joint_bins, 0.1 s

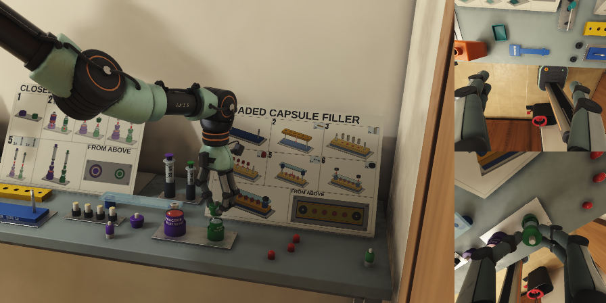R joints 25 39 45 34 -79 94, 464 -599 92, -2 -3 -100, -50 -86 3, 23, tips 0 -19 144, 12 20 146, -12 21 146. L joints -35 138 121 -67 36 -55, 410 362 316, 0 0 -100, 0 -100 0, 126, tips 0 75 145, 12 -74 147, -12 -74 147. Torso joints 932. Base. Camera -577 -864 604, 92 21 -34, 23 -97 2

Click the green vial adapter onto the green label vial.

130 127 123 127 131 126 17 128 128 128 128 128 128 128 128 128 128 129 128 129 128 128 255 128 128 128 128 128 128 128 128 128 128 128 128 128
